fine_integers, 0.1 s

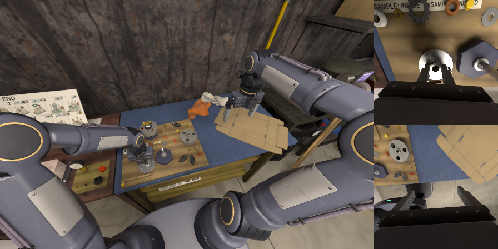R 373 -340 280, 0 0 -100, 0 -100 0, 110. L 398 102 33, -1 0 -100, -12 -99 0, 30. Base. Camera 49 -22 666, 65 -18 -74, -27 -96 0
37275,-34019,28027,-31404,16,34,11000,39762,10220,3303,31358,-1870,-135,3031,0,0,0

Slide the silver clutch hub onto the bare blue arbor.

37263,-33999,28042,-31409,17,14,11000,39757,10205,5346,31353,-1869,-119,2652,-21,17,0
